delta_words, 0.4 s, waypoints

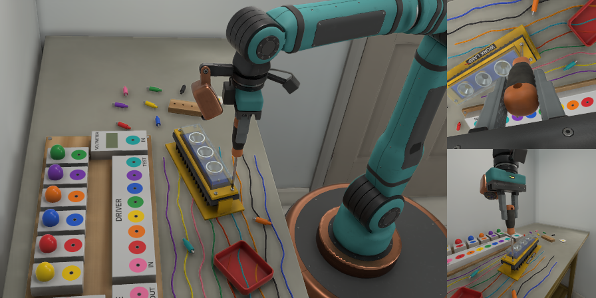R 110 741 916, 0 100 0, 11 0 -99, 30. Camera 971, 7 65 75, 99 -10 0

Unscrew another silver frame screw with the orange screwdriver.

R right 2 away 1 cw 60 close 9
